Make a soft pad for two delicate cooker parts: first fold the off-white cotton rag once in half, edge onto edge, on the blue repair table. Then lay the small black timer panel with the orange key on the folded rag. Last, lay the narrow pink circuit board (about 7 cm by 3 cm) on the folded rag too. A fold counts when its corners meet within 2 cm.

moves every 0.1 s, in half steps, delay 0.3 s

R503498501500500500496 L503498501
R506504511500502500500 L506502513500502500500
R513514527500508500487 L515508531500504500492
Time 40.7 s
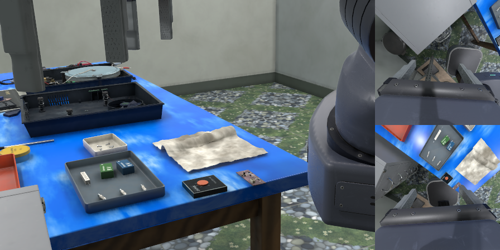C518 R486527448500600500539500592110e555439472 L480519348500600500539500592110e553431348

R522524552500514500500 L525516555500508500500
R530534570500518500491 L533524578500512500487
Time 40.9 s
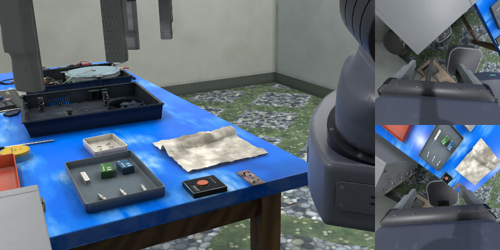C518 R486527448500600500539500592110e555439472 L480519349500600500539500592110e552431348

R535544585500522500500 L538530593500514500500
R536546589500524500490 L540532599501514502494
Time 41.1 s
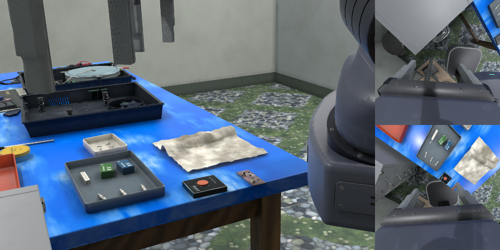C518 R487529451500600500542500591097e555438473 L481521353500600500541500591109e553431348

R537546591501524502500 L540534599501514502500
R538548595501526502491 L543534602500516500494
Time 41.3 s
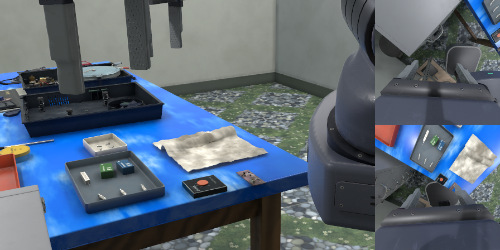C518 R491533460500600500549500587089e557438476 L485524362501600500545500589097e554431348

R538548593500526500500 L542534600500516500500
R537546591500524500491 L542534600502516499495
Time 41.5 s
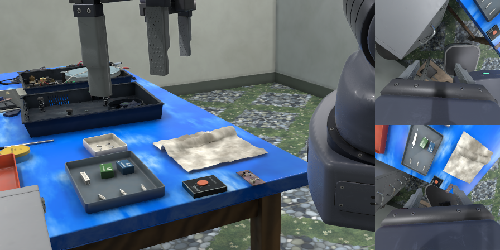C518 R494538469500600500556500583079e559437479 L489527372500600500550500587091e554431347

R538546593500524500500 L540534600502514499500
R538548593500526500490 L541532602502514499494
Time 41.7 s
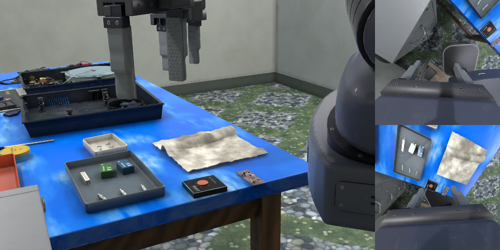C518 R498544479500600500564500577070e560437483 L493531383500600499555501584085e551432347

R537548591500526500500 L540532599500516500500
R537546591502524499492 L540534599500516500495
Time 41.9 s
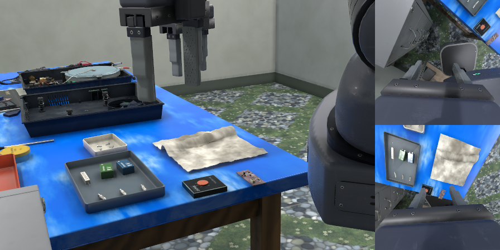C518 R502549489500600500571500571061e561438487 L497535394500600500560500580080e546432348

R535548590500522500500 L540534600502514499500
R536554587500522500492 L540534600502514499494
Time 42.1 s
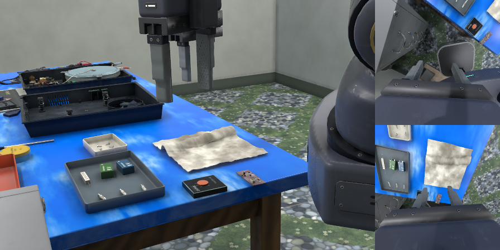C518 R506554499500600499577500563051e561439491 L502539404500600499564500577074e538433351

R535560585500520500500 L540534600502516499500
R533564580503516501495 L542534600502516499494
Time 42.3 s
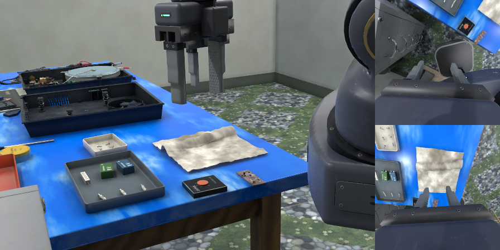C518 R510559509500600500583500556043e560441495 L506543415500600499568501573069e530434357

R530568570503510501500 L539532597503514501500
R526572565500506500500 L540534599501514502495
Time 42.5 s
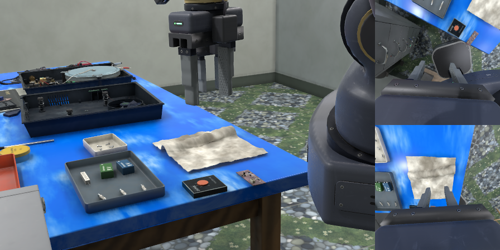C518 R513565518500600499587500549035e558444499 L510546426500600499572500569063e522436365

R519560551500504500500 L540532599500516500500
R515546533 L542534600502516499494e481542601
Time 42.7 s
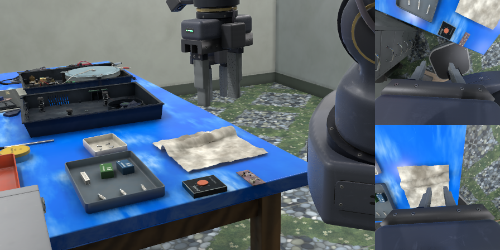C518 R517573526500600500589500545030e556448504 L514550436500600500576500565057e517438376

R508524516 L541532596502514499500
R504508505500500500497 L539534597502514499494
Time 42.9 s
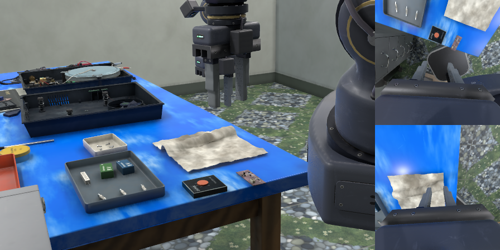C518 R519580533500600499590500543030e554453510 L518554447500600499579501561052e514441387

L539536597502514499500
L538540593503514501494
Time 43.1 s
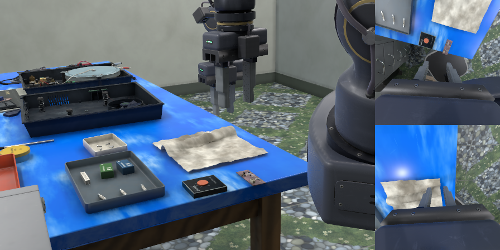C518 R520585536500600500590500543030e553457514 L523558458500600499583500556046e512445398

L535548592501512502500
L533556586500510500495
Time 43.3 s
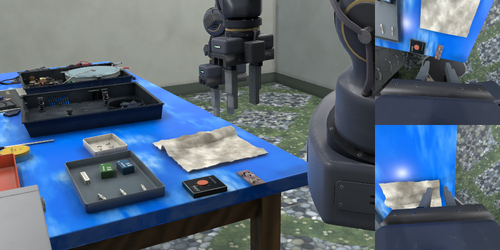C518 R521585537500600499590500543030e552458515 L527561469500600499585500552040e512450409

L530562576502508499500e514570573
L527568569e517574568
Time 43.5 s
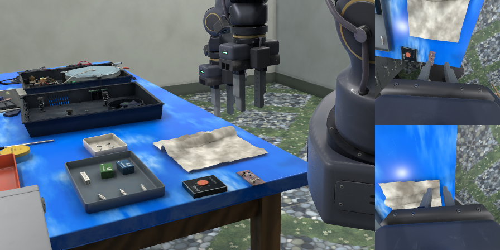C518 R521585537500600499590500543027e552458515 L531566479500600500588500547034e513456419

L520562552503502501500
L512546534
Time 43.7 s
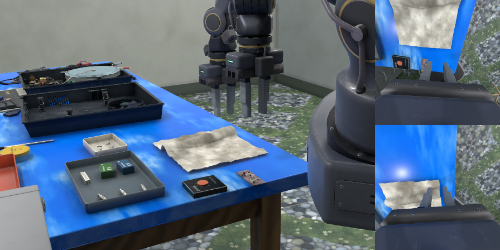C518 R521585537500600499590500543027e552458515 L536575490500600499590500544029e517467433

L506526519
L502510506502500499497
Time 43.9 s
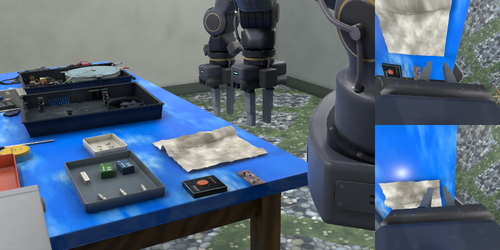C518 R521585537500600499590500543027e552458515 L538580495500600499590500543029e518471436

hold
hold
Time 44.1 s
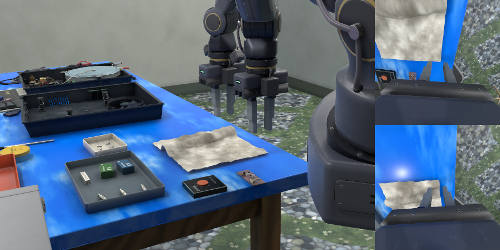C518 R521585537500600499590500543027e552458515 L539585498499600499590501543029e520476440

hold
L501498497500500500497
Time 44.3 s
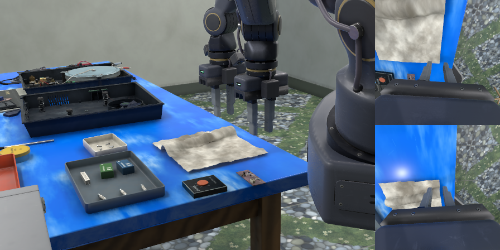C518 R521585537500600499590500543027e552458515 L539586499500600500590500543029e520477441

hold
hold
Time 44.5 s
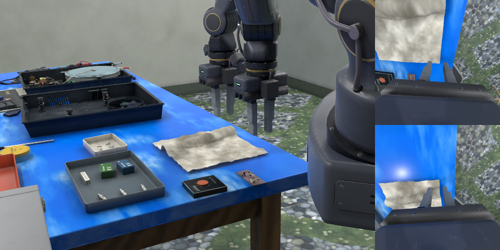C518 R521585537500600499590500543027e552458515 L539585499500600500590500543026e520477441

hold
hold
L501496497
R501496497
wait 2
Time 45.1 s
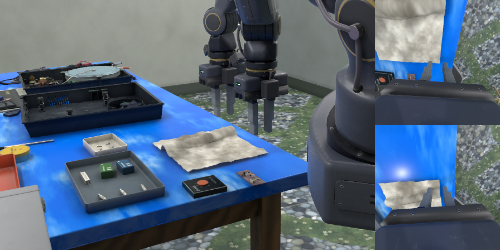C518 R521585537500600499590500543027e552458515 L539585499500600500590500543026e520477441

R499502498 L501502497
R499516498 L501516496
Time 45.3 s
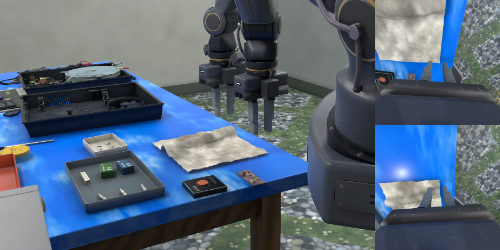C518 R521585536500600499590500543027e552458515 L539585499500600500590500543026e520477441

R498534501 L501534496
R498546501 L501546496
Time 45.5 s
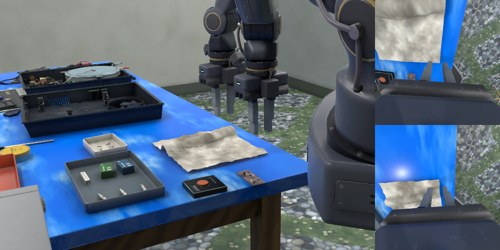C518 R521585536500600499590500543027e552458515 L539585499500600500590500543026e520477441

R500550500 L501550497
R499540498 L501540497
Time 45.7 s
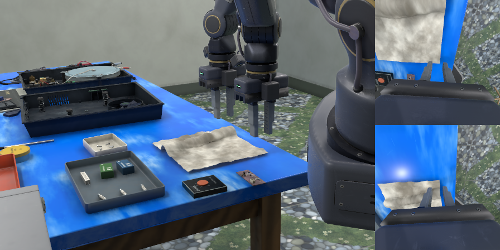C518 R520588536500600499590500543027e552459515 L539588498500600500590500543026e520477441

R499526498 L499526498
R499510498 L499512498
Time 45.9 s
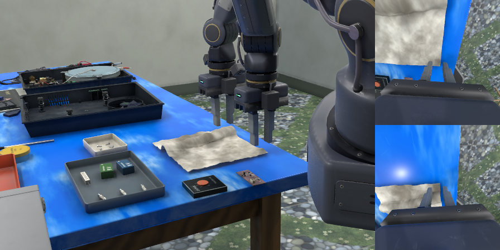C518 R520593537500600499590500543027e549463517 L539593498500600500590500543026e520480443

hold
hold
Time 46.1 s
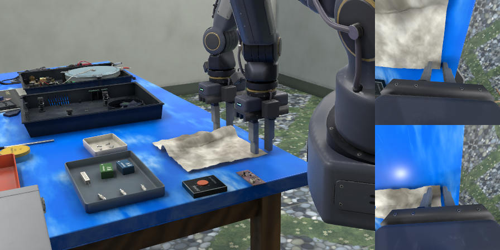C518 R520597537500600499590500543027e547467518 L539597498500600500590500543026e521483445

R501502497500500500494 L499502498500500500494
R499502498502500499487 L499502496500500500488
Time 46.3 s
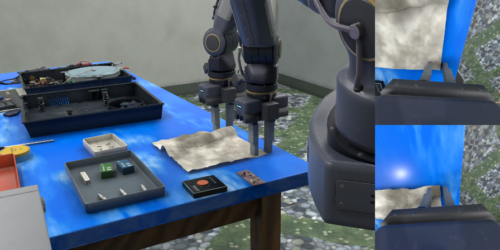C518 R520597537500600500590500543026e547467518 L539597498500600500590500543026e521484445

R499502496
R499502496500498500482 L497502497500500500482
R501502497
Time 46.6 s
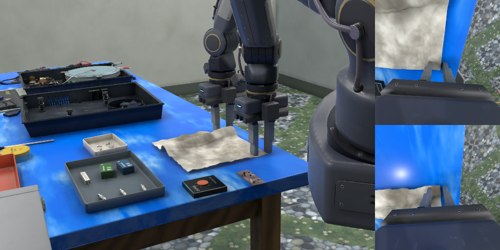C518 R520597537500600500591500542026e547467518 L539597498499600500590501543026e521484445

R502502499499500498495 L501502497502500499494
R501502497 L501502496
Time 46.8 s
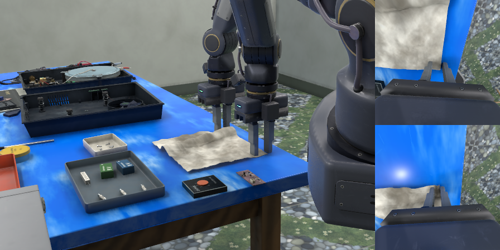C518 R519597537499600500590500543008e546467518 L539597498499600500590501543019e521484445

hold
L499502496
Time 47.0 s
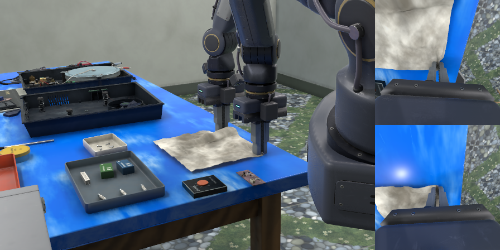C518 R519597537499600500590501543002e547467518 L538597498499600500590501543003e521484445

hold
hold
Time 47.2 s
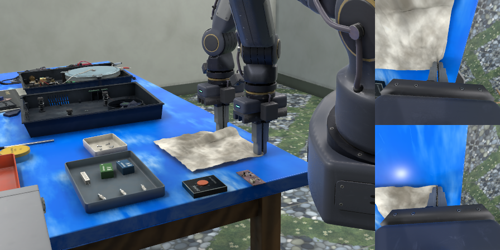C518 R519597537500600500590500543002e546467518 L538597498500600500590500543003e521484445

R494484496 L494486494
R487466492 L488468489
R472442486 L476446485500500500500
R462432481 L465436478e468460460
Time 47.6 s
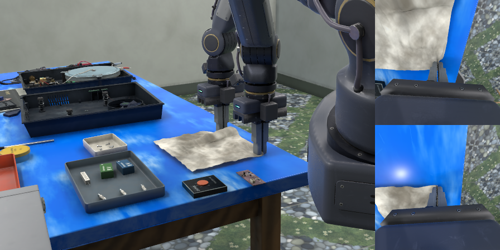C518 R519597536500600500590500543002e546467517 L538597498500600500590500543003e520483444

R447434476 L451436472
R435444471 L440446467
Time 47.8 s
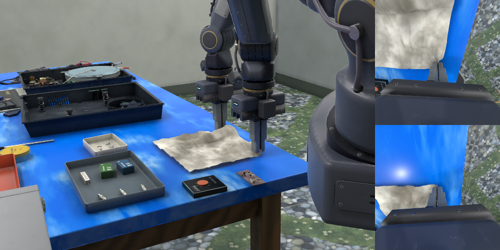C518 R517594536500600500590500543002e547465516 L537594497500600500590500543003e519481443

R426462468 L432462462
R425482466 L432482460
